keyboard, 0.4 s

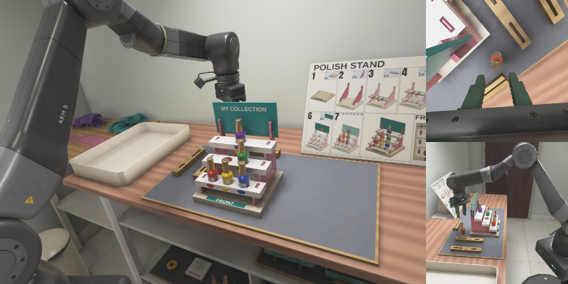R 19 286 757, 0 100 0, -40 0 92, 36. Base. Camera 436, -7 41 91, 99 16 0

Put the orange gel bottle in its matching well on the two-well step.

> d1 f36
